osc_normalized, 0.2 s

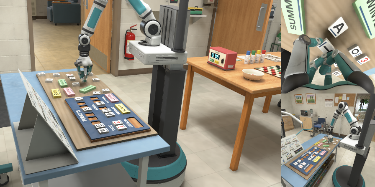R 479 -30 50, 0 0 -100, -3 -100 0, 35, tips 0 -37 146, -20 7 93, 11 16 148, -11 17 148, 13 4 122. Base. Camera 769 1767 684, -33 -87 -37, -94 33 7

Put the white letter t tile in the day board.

[-0.001, 0.206, 0.123, -0.017, -0.002, 0.317, 0.75, 0.000, 0.000, 0.000, 0.000, 0.000, 0.000, 0.000, 0.000, 0.000, 0.000, 0.000, 0.000, 0.000, 0.000, 0.000, 0.000, 0.000, 0.000]
